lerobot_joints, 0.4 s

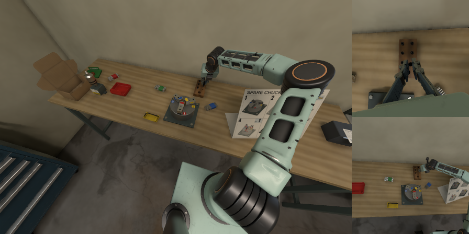R joints 24 68 69 85 -85 55 47, 696 166 945, 41 9 -91, 24 -97 1, 12. Torso joints 394. Base. Camera -13 157 1517, 52 17 -84, 31 -95 0
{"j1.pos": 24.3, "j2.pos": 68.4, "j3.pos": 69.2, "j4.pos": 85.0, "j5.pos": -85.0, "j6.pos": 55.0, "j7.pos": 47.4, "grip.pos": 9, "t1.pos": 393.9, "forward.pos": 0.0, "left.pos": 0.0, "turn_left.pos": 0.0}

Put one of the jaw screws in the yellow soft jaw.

{"j1.pos": 30.7, "j2.pos": 59.9, "j3.pos": 76.2, "j4.pos": 97.6, "j5.pos": -80.7, "j6.pos": 57.3, "j7.pos": 49.8, "grip.pos": 0, "t1.pos": 393.4, "forward.pos": 0.0, "left.pos": 0.1, "turn_left.pos": 0.0}
